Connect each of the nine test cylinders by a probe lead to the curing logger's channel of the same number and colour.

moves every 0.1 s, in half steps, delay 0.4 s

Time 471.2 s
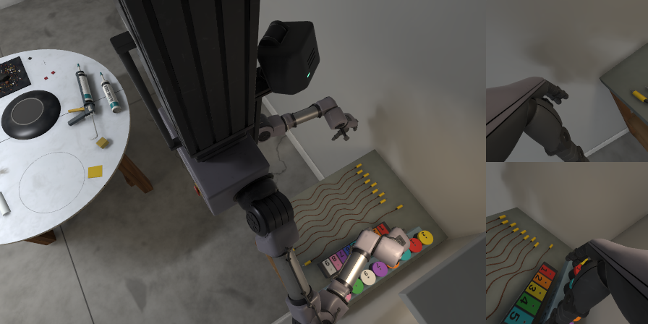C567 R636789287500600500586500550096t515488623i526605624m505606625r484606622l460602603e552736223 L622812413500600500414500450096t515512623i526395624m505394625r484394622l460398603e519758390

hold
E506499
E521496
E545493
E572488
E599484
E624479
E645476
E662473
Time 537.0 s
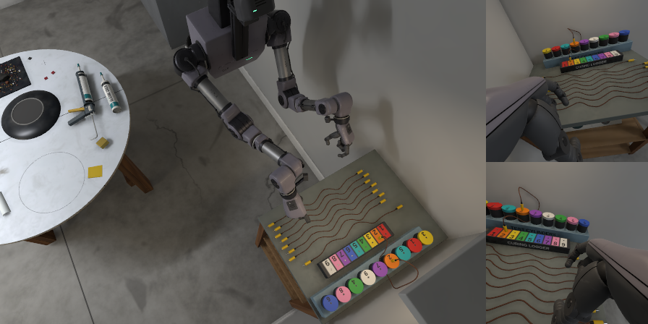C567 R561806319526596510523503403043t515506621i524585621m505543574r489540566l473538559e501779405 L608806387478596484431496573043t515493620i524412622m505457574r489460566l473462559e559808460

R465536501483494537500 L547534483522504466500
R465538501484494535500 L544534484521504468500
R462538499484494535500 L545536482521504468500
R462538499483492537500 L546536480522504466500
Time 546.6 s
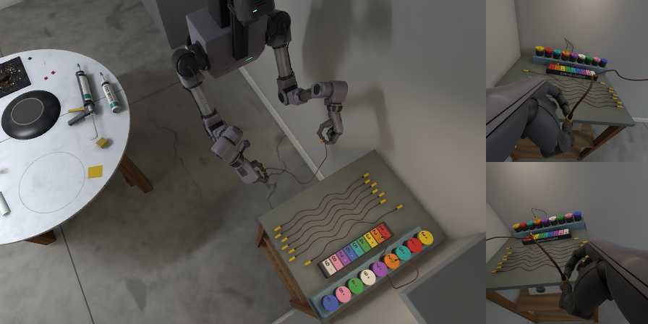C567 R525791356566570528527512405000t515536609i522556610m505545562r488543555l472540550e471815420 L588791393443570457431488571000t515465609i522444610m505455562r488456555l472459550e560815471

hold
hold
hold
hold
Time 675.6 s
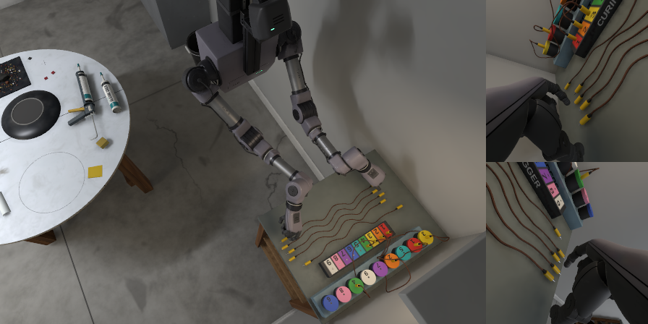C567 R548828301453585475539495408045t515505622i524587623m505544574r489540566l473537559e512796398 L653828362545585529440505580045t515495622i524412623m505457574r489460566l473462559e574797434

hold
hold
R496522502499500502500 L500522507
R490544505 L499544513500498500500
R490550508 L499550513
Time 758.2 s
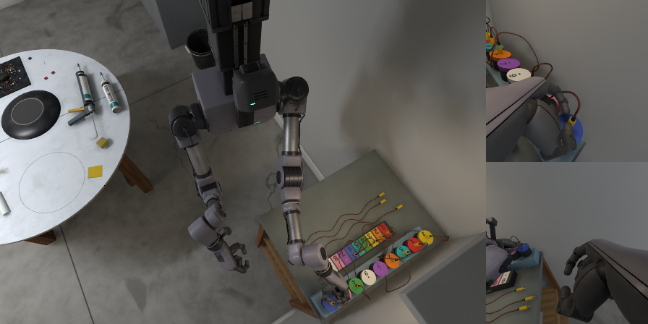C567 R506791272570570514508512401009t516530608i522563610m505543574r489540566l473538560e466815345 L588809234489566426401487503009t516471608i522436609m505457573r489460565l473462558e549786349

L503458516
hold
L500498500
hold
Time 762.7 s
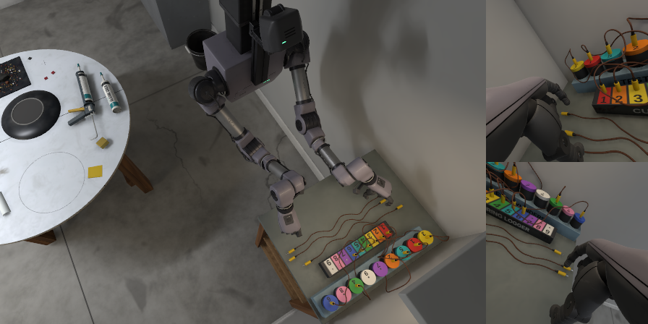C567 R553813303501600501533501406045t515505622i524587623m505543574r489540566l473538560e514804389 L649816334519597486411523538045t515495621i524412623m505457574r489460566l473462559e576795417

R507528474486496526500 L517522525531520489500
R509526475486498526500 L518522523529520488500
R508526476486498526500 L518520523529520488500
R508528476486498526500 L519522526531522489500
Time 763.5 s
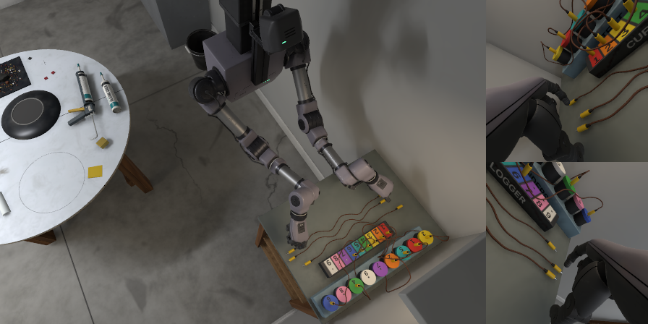C567 R555824292462591481537496407045t515505622i524587623m505543574r489540566l473538560e518798387 L658825346538590520431513572045t515495621i524412623m505457574r489460566l473462559e580797420

hold
R500500500 L500500500
hold
hold
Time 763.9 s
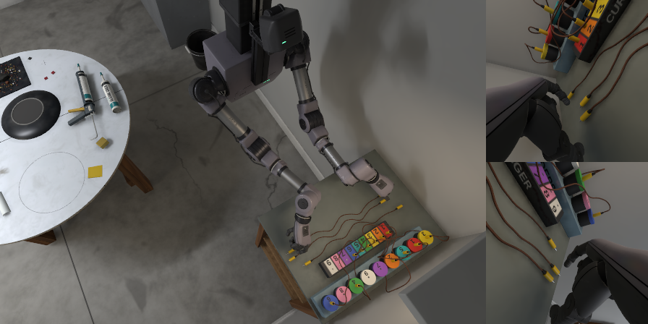C567 R555828288452584475539495408045t515505622i524587623m505543574r489540566l473538560e519796385 L661828350546584529440505580045t515495621i524412623m505457574r489460566l473462559e581798422

hold
hold
L499500497
hold
L498500499
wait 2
R493522503 L502522508
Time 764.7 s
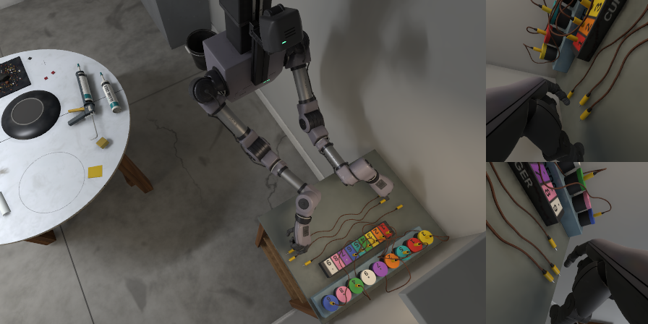C567 R555828288452584475539495408045t515505622i524587623m505543574r489540566l473538560e519796385 L660828349546584529440505580045t515495621i524412623m505457574r489460566l473462559e581798421

R490544505 L503544514
R490550505 L502550515
R496540502 L501538506500502500500
R501526498 L501526498
R501516498 L501518498
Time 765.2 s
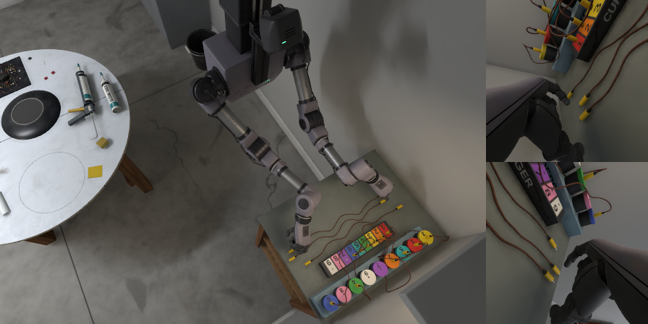C567 R554831289452584475539495408045t515505622i524587623m505543574r489540566l473538560e518798386 L661831350546584529440505580045t515495621i524412623m505457574r489460566l473462559e581800423

R500510500 L500512500
R500508500 L500506500
L500504500
hold
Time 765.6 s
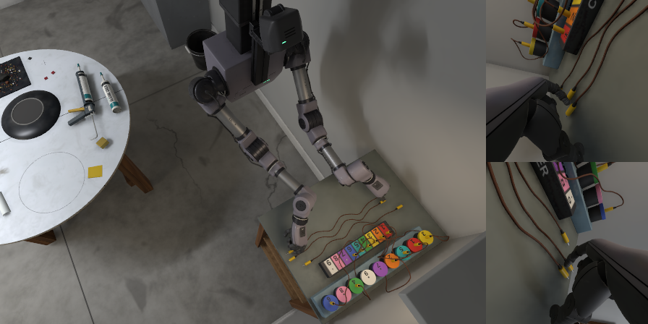C567 R554839289452584475539495408045t515505622i524587623m505543574r489540566l473538560e517799386 L661839352546584529440505580045t515495621i524412623m505457574r489460566l473462559e581801424

R499504502501500498500
Rt500501499
hold
Rt501502498i500499498 L499504502t500498498i500501498
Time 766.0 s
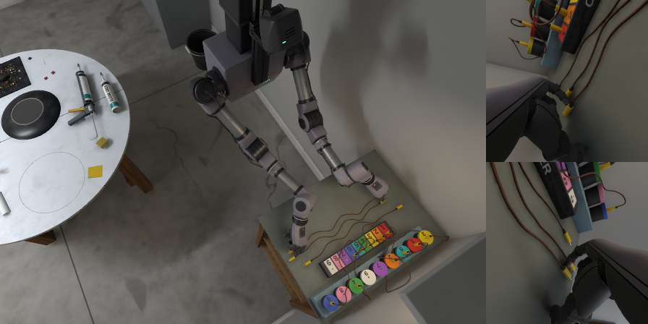C567 R554839289452584475539495408045t515505622i524587623m505543574r489540566l473538560e517799386 L661839351546584528440506580045t515495621i524413623m505457574r489460566l473462559e581801424

R496506502497500505500t501505494i500495493 L500506504502500497500t500494493i500505493
R493508500495500508500t500508490i499492489 L503508507505500492500t500491489i499508489
R492508502495500508500t500510489i499490490 L502508508505498492500t500489489i499510489
R493506500496500507500t500510492i499490493 L503504507503498492500t500489493i499510493
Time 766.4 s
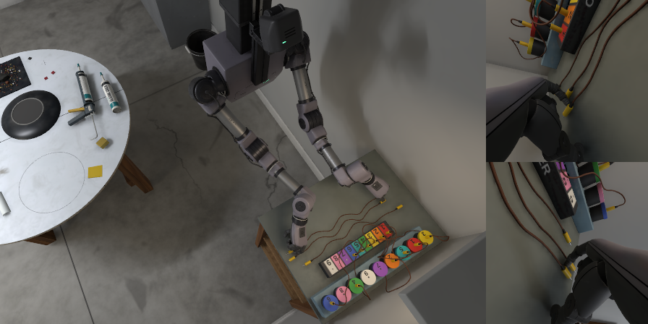C567 R554839289453584475539494408044t515506621i524587622m505543574r489540566l473538560e517799386 L661839351546584528440506580044t515495621i524413622m505457574r489460566l473462559e581801424

R494506501497500505500t500511496i499490497 L501504506502500494500t500489497i499510497
R493506503497500505500t500510499i499491499 L501506506503500495500t500490499i499510499
R494504501495500504500t500510500i499490500 L502506504504500493500t500490500i499510500
R498502499494500506500t500508500i499495500 L502502501503500492500t501498499i500503499m500500499r500500499
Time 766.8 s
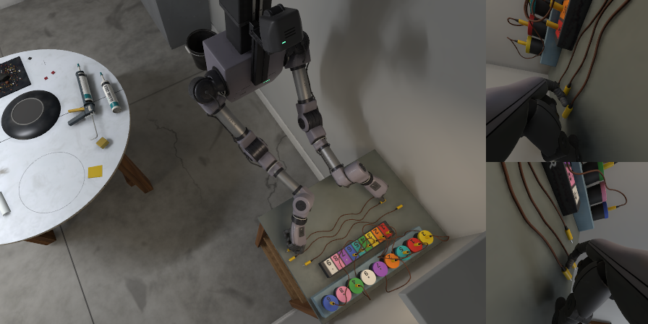C567 R552841289448581472539493408028t515516610i523575611m505543574r489540566l473538560e516800387 L662840353550581531440507580027t515483609i523425610m505457574r489460566l473462559e580802425

R501500498496500507500i499495500 L500500500502500494500t501492497i499508496m500500497r500500497l500500498
R504500498497500505500t501499498i500495497m500500499r500500499l500500499 L501500498503500495500t502487494i499513493
R504500498497500505500t501505496i499488494m500500497r500500497l500500497 L502500497504500493500t501486495m500500497r500500497l500500497
R502500497496502507500t502512494i499484492 L502500494503498492500t499507503i500496504m500500502r500500503l500500502
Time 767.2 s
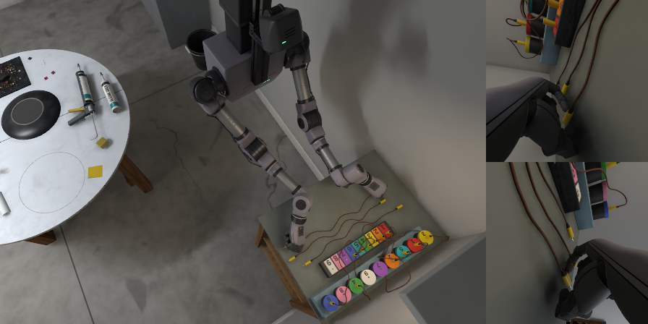C567 R551841289444577469540492409009t515529609i522564610m505543574r489540566l473538560e516801387 L662841354555577533440508580011t516472608i522436609m505457574r489460565l473462559e580803426

R502500497497502505500t499499502i500503503m500500501r500500501l500500501 L500502496502498494500t500503501i500499503m500500502r500500502l500500502
R502500497495500504500t500498502i500504504 L500502496503500495500t501498499i500503500m500500499r500500499l500499500
R502502497495500504500i500503503m500500499r500501500l500501500 L502502497503500495500t500501501i500497501m500500501r500500501l500500501
R502504497i500504501m500500501r500500501l500500501 L500504496
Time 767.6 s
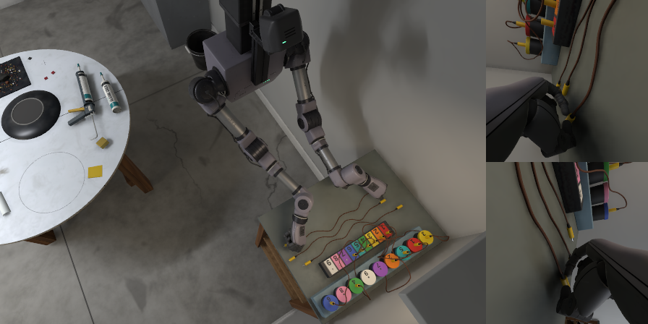C567 R551841289441574468539491408002t516532606i522555605m505544572r489540564l473538557e517799386 L663841353558574535440509580000t515465606i522443605m505457571r489460563l473462557e580802425

R502504497 L502504497499500497500
R502504497 L502504497i500498501
hold
Ri500502501
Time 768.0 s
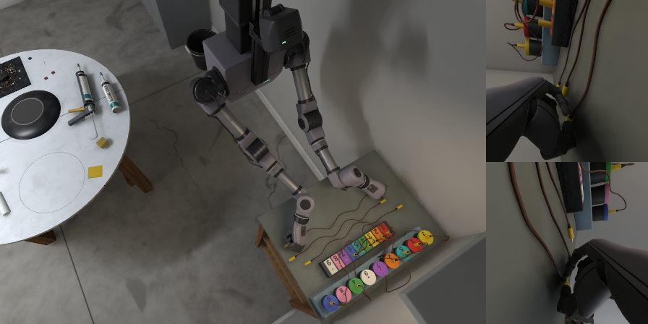C567 R552842288439572466539490409006t516531608i522560609m505543573r489540565l473538559e517798385 L663842352560571536440510580006t516469608i522439609m505457574r489460566l473462559e580801424

hold
Li500499501
Rt500503500i500500501 Lt500497500i500501501
Rt500505501i500496501 Lt500494500i500504501
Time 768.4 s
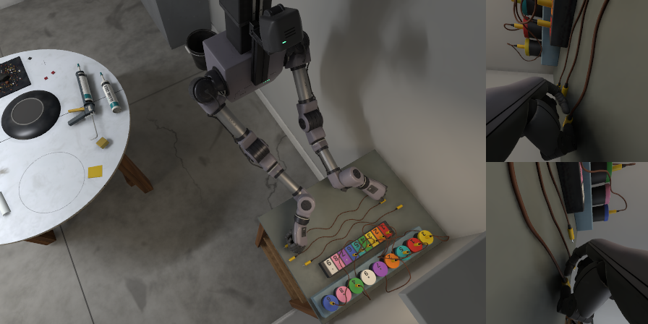C567 R552842287439572466539490409007t516530608i522561609m505543574r489540566l473537560e517797384 L663842352561571536441510580007t516469608i522439609m505457574r489460566l473462559e581800424

hold
Rt500504500i500495500 Li500505500
Rt500503500i500495500 Lt500501500i500503500
Rt500502498i500497498m500500499r500500499l500500499 Lt501497497i500505497m500500499r500500499l500500499
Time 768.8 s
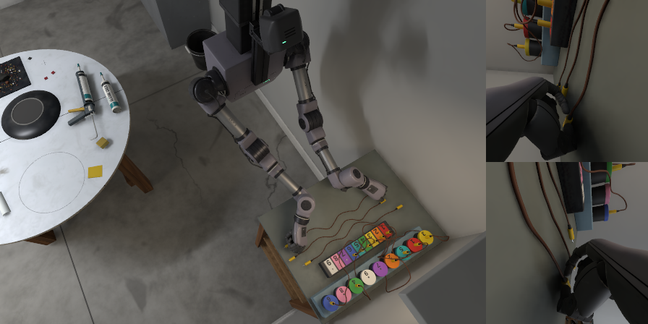C567 R552842287439572466539489409003t516533609i522559610m505543574r489540566l473537560e517797384 L663842352561571536441511580002t516466608i522440609m505457574r489460566l473462559e581800424

Rt501508495i499492495m500500497r500500497l500500498 Lt501490494i499510494m500500497r500500497l500500497
Rt502514491i499487491l500500497 Lt502484491i499513491
R499500502t503515492m500500497r500500497 L499500502t502487494i499511493m500500497r500500497
R501488503t503516492i499485491m500500497r500500497l500500498 L497488501t503486493i499513492m500500497r500500497l500500498
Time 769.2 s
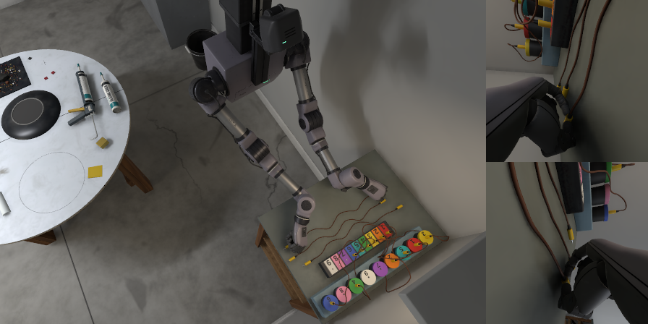C567 R552842287439572466539489409000t515535609i522557610m505543574r489540566l473537560e517797384 L663842352561571536441511580001t515466608i522443609m505457574r489460566l473462559e581800424

R504472505t503514493i499487492m500500497l500500498 L494470498499500502500t503488494i499511493m500500497l500500498
R511452505502502494500t502509496i499491495m500500497r500500497l500500498 L489450495496498507500t503493497i500507496m500500497r500500497l500500498
R515442507505504484500t503507497i500493496m500500497r500500497l500500498 L483440494490498512500t503495498i500505497m500500497r500499497l500500498
R512438510510506476500m500500497l500500498 L477436495484496521500m500500497l500499498
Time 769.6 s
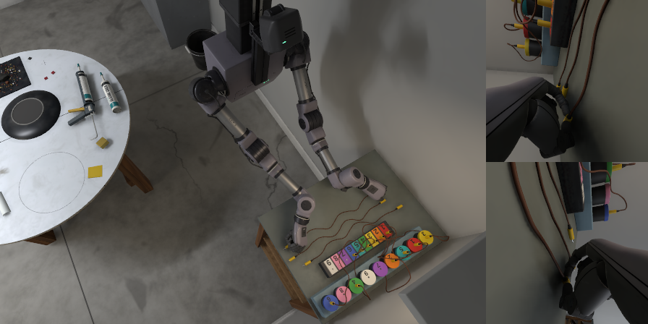C567 R552840288439572466539490409000t514536608i522556609m505544570r489540562l473537556e517797385 L663840352560571536441510580000t514464608i522443609m505457569r489460561l473462556e580801424

R510444514514506471500i499492496m500500497r500501497l500501498 L472440499480496528500t502494497i500506497m500500497r500499497l500499498
R509448515516506467500t502509496i499491495m500500497l500501498 L468442501478496531500t501492496i499507496m500500497r500499498l500499498
R507454516517506466500t503511495i499489494l500501498 L466448505478496531500t501490495i499509495m500499498r500499498
R504460517516506467500t503513493i499488492m500501498r500501499 L466454509479496529500t502489494i499510494r500499499l500499499
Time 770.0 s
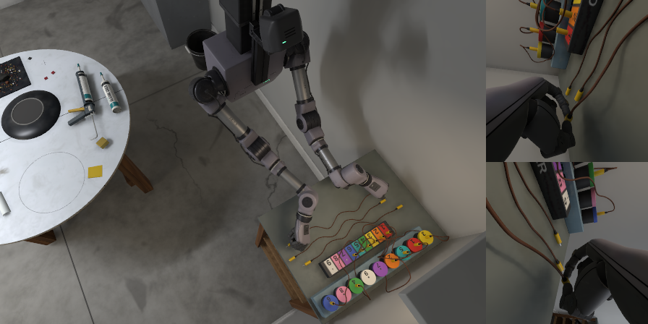C567 R555831289446579470536490407000t515535608i522556609m505544567r489540559l473537554e519797387 L659830351553579532438510578000t516465608i522443609m505457566r488459558l473462554e577801423

R500464519514504466500t503514492i499487491l500501499 L465458511480496532500t503487493i499512492m500498499r500499499l500499499
R496466521515504465500t503513493i499488492r500501499 L463462514480496532500t503486492i499513491
R493468522517504466500t503511494i499489493m500501499r500501499l500501499 L463464514478496531500
R492470524519504467500t504513493i499488492l500501499 L460468515478496531500t504484492i499515491
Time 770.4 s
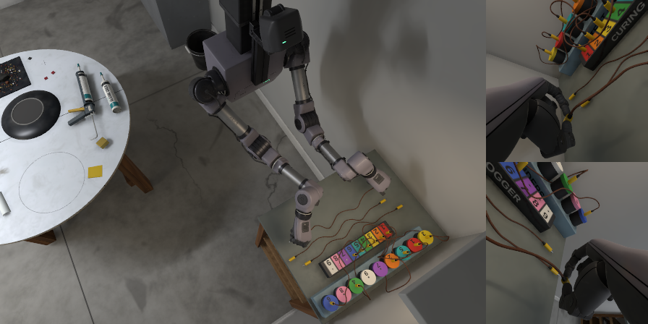C567 R557821293466592482530492405000t515535608i522556610m505544564r488541557l473539552e520797388 L651819351533592518434509575000t515464608i522443609m505456563r488458556l472461552e576801423

R491470525517502466500t503508496i499492495r500501499 L460466515479496534500t504484492
R488470526517502466500t503507497i500493496 L461468518480496532500
R486470529517500466500t502508496 L459468519478496531500
R485470531517500466500t502510495i499491494 L458472518478498531500
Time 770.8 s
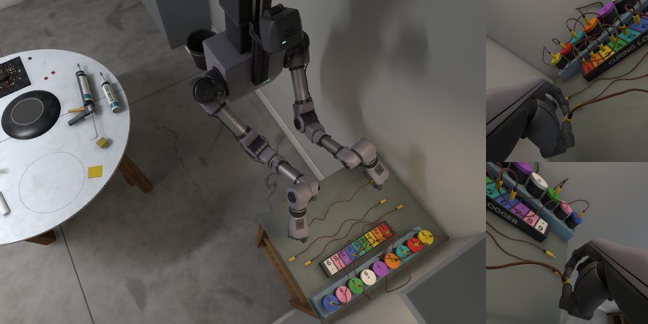C567 R557814299491599494526496403000t515535608i522556609m505545562r488543556l472540551e518799389 L642812354511599503431505572000t515464608i522443609m505455563r488457556l472460551e576803424

R484470533517500466500t502511494i499489493r500500501 L458472518480498532500
R483470534517500466500t503513493i499488492 L459472519480496532500
R482470536519498467500t504514492i499487491 L459474519479496534500
R480470539519498467500t504516491i499485490 L458474518477498533500
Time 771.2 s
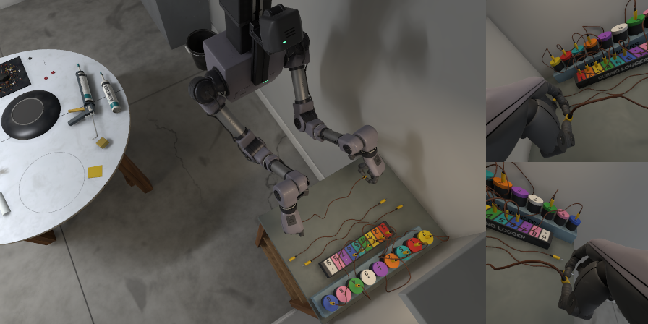C567 R555807306520598507525502403000t515535608i522556609m505545562r488543555l472540551e514803388 L631804357485598485429500570000t515464608i522443610m505455563r488457556l472460551e576806427

R481466542517498466500 L457474520478498531500
R480468544517498466500 L457474520480498532500
R480468544517498466500 L458474518480498532500
R483470539516498470500 L462476516482498529500
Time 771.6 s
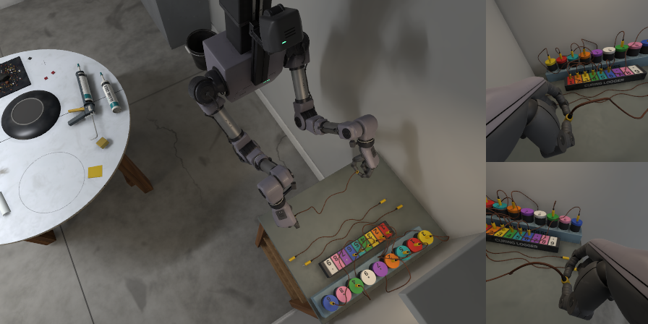C567 R553801313541590518527507404000t515535608i522556609m505545562r488543556l472540551e507808388 L622799360466590471428495569000t515464608i522443610m505455563r488457556l472460551e578810433

R487476532513498475500 L470482514486498522500
R494486517 L484490507491498514500t504486493i499514491
R497494505503500495500 Lt503491496i499510494l500499499
Rt503512494i499489493 Lt502494497i499508496
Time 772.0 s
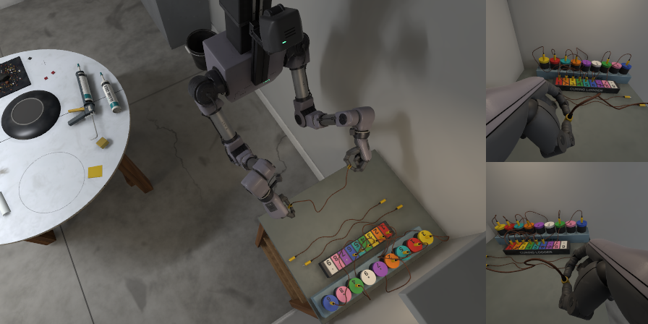C567 R549793324561574529531511405000t515535608i522556609m505545562r488543556l472540551e496814387 L612792364447573457428488569000t515464608i522443610m505455563r488457556l472460551e579814439

Rt503507497i500493496r500500499 Lt502493497
hold
Ll500500501
R501500498
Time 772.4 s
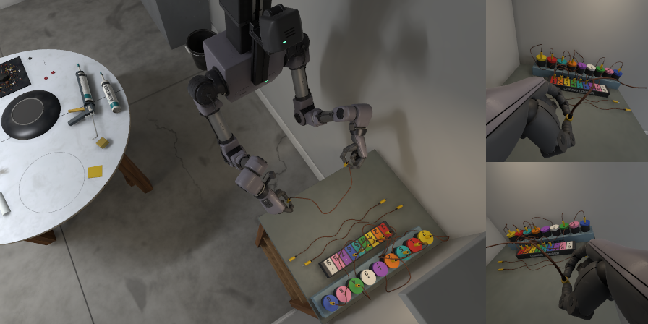C567 R549791326565570530531512406000t515535608i522556609m505545562r488543556l472540551e492816387 L610791364445570455428487568000t515464608i522443610m505455563r488457556l472459550e579815441

hold
R501500498
hold
hold
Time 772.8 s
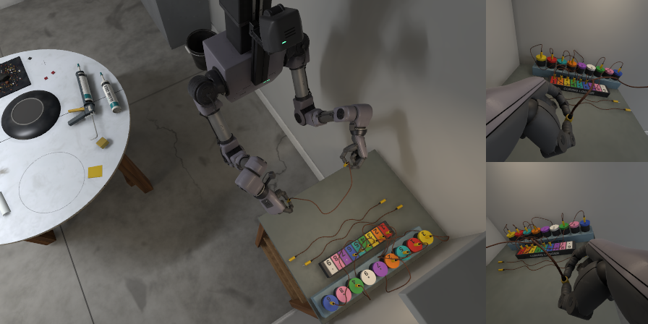C567 R549792325564570530531512406001t516535609i522556609m505545562r488543555l472540551e492816387 L610791364445570455428487568000t515464608i522444610m505455563r488457556l472459551e579815441

hold
hold
hold
hold
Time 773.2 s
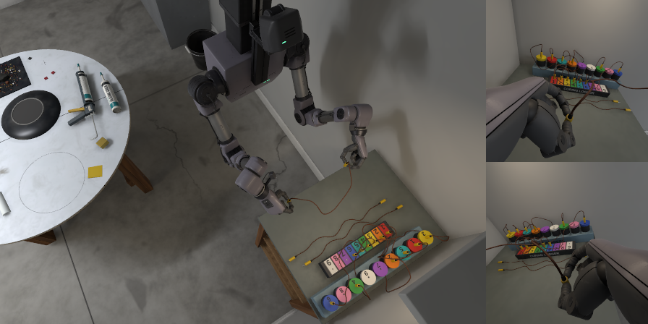C567 R549792325564570530531512406001t516535609i522556609m505545562r488543555l472540551e492815387 L610792364445570455428487568000t515464608i522444610m505455563r488457556l472459551e579815441

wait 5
B502500500
B510499499
B524499497
B539498494
B552497493
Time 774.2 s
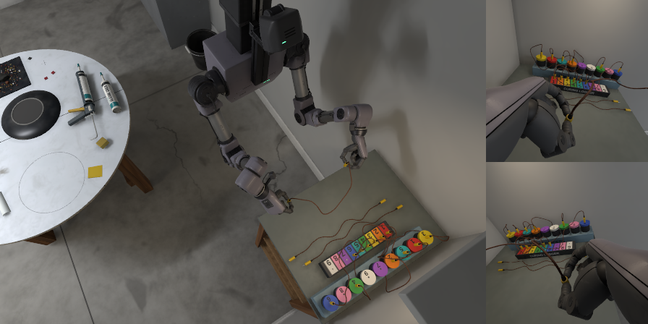C567 R549792325564570530531512406001t516535609i522556609m505545562r488543555l472540551e492815386 L610792364445570455428487568000t515464608i522444610m505455563r488457556l472459551e579815441

B557497493
B555497493
B547497493
B534498495
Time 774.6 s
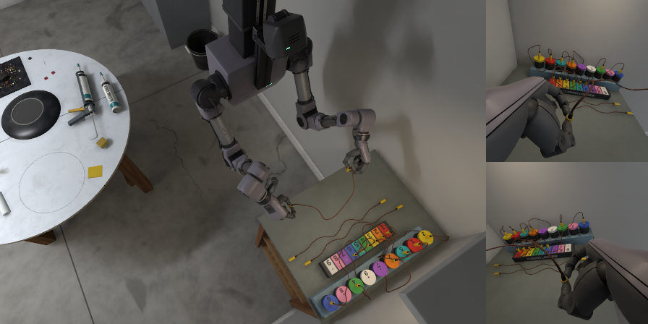C567 R553792315565570530530512405001t516535609i522556609m505545562r488543555l472540551e498816374 L615792353444570456429487569000t515465608i522444610m505455563r488457556l472459551e586815428

B517499498
hold
hold
hold
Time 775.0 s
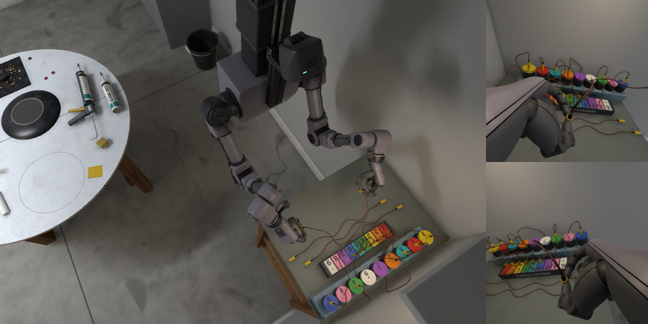C567 R561791294565570528528512405001t516535609i522556609m505545562r488543555l472540551e506815356 L624791331443570457430488571000t515465608i522444610m505455563r488457556l472459551e595815408

L501498498498500499500
hold
hold
hold
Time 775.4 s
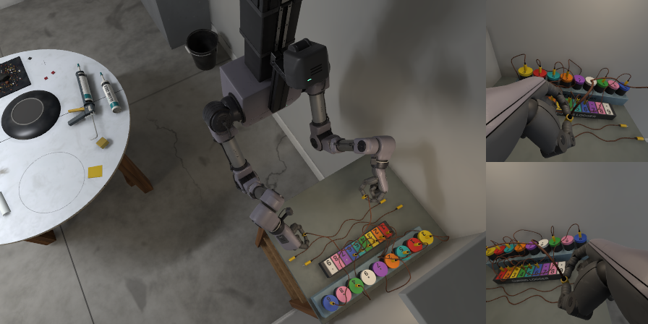C567 R561792292565570528528512405001t516535609i522556609m505545562r488543555l472540551e507815356 L624792330443570457431487571000t515465608i522444610m505455563r488457556l472459551e596815407

hold
hold
hold
hold
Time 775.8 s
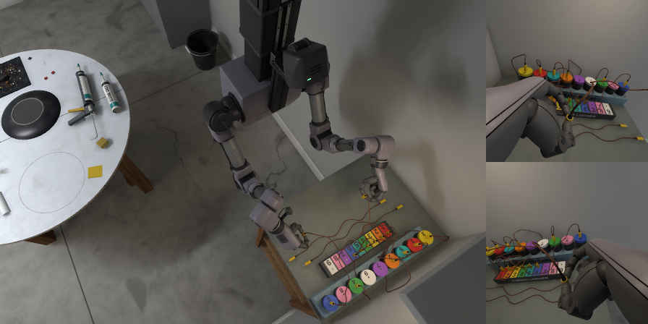C567 R561792292565570528528512405001t516535609i522556609m505545562r488543555l472540551e507815356 L624791329443570457431488571000t515465608i522444610m505455563r488457556l472459551e596816408

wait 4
R530508480
R562516462501500498500
R584522452501502498500t501508496r500500501
R588524449t501510495i499491494
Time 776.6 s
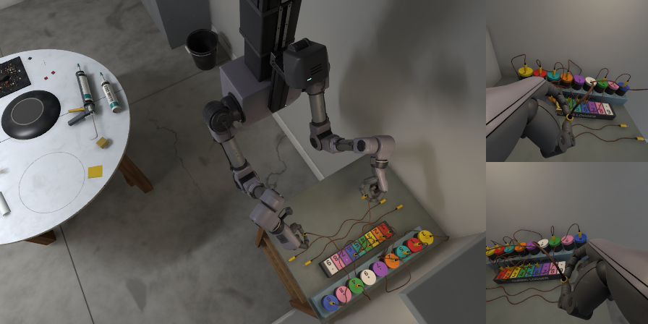C567 R561792292565570528528512405001t516535609i522556609m505545562r488543555l472540551e507815355 L624791329444570457431488571000t515465608i522444610m505455563r488457556l472459551e596815408

R590528449t501511494i499489493
R590532449499504497500t502513493i499488492
R587540454t503514492i499487491
R585548457498504499500t503516491i499485490
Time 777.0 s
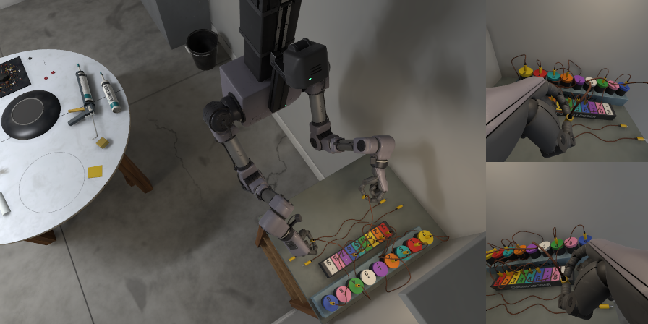C567 R576796283566569529528513405001t516535608i522556609m505545562r488543556l472540551e517810354 L624791329444570457430488571000t515465608i522444610m505455563r488457556l472459551e595816407

R579560463500504500500
R566570471
R545574487498504499500
R524568498
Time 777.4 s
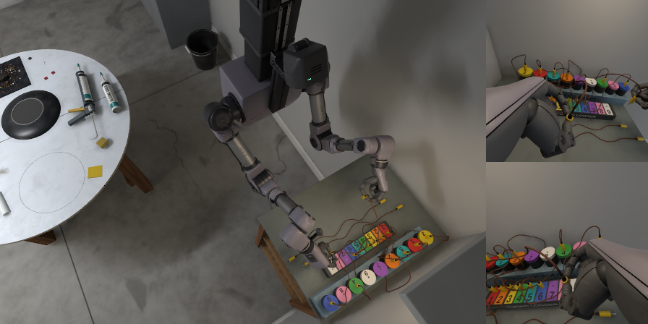C567 R593803274567569528527513405000t515535608i522556609m505545562r488543556l472540551e525802351 L624791329444570457430488571000t515465608i522444610m505455563r488457556l472459551e595816407

R510540503
Rt505514493i499487491
Rt504509496i499491494r500500499
Rt504506497i500493496
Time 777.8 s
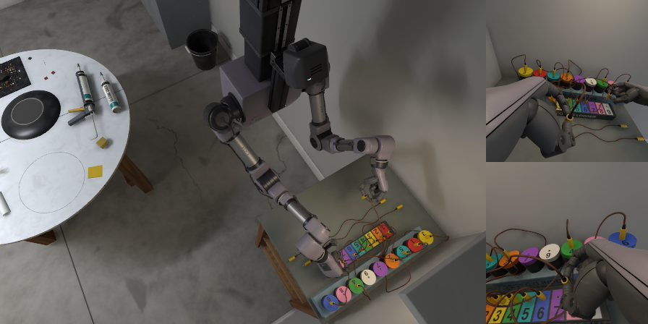C567 R605817269567569527525513404000t514536608i522556610m505545562r488543556l472540551e528799351 L624791329444570457430488571000t515465608i522444610m505455563r488457556l472459551e595816407

R500502500
Rt502507497
hold
hold
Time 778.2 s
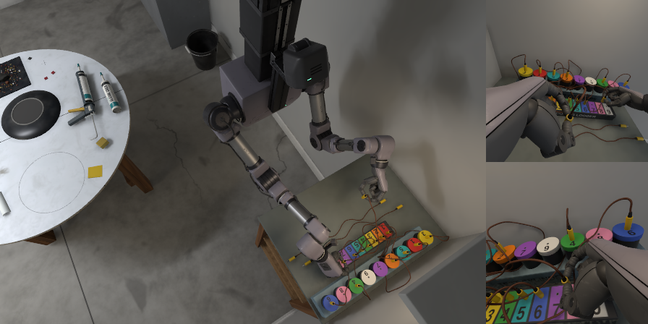C567 R605820269568569526525512404000t515535608i522556610m505545562r488543556l472540551e528800351 L624791329444570457431488571000t515465608i522444610m505455563r488457556l472459551e596815407

hold
hold
hold
hold
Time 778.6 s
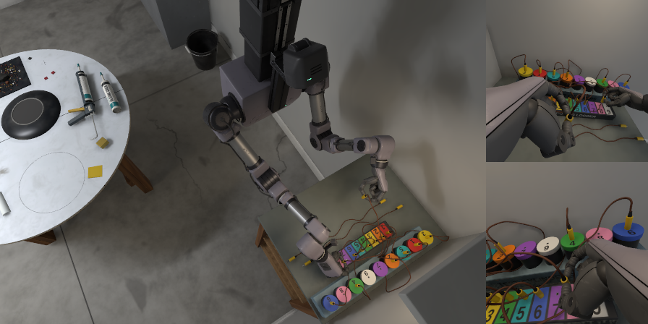C567 R605821269568569526525512404001t516535608i522556609m505545562r488543555l472540551e528800351 L624791329444570457431488571000t515465608i522444610m505455563r488457556l472459551e596815408

R502500501
R511504504501500498500
R525510508
R531512511499500497500
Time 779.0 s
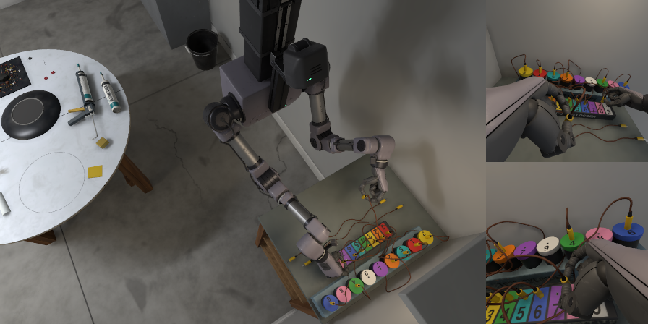C567 R605821269568569526525512404001t516535608i522556609m505545562r488543555l472540551e528800351 L624791329444570457431488571000t515465608i522444610m505455563r488457556l472459551e596815408

R531512511499500497500
R521514508
R511512504
R505510503
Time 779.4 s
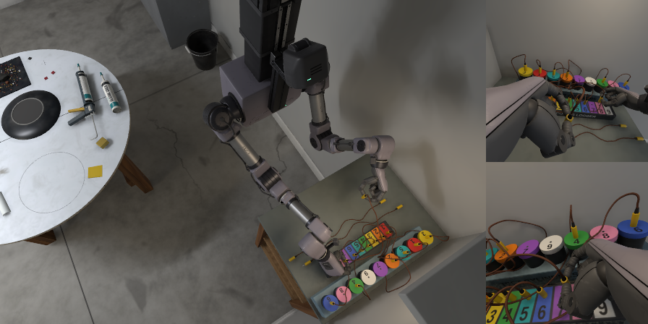C567 R610822271568568526525512404001t516535608i522556609m505545562r488543555l472540551e530799352 L624791329444570457431488571000t515465608i522444610m505455563r488457556l472459551e596815407

R502510501
R500510500
R500508500
R500506500
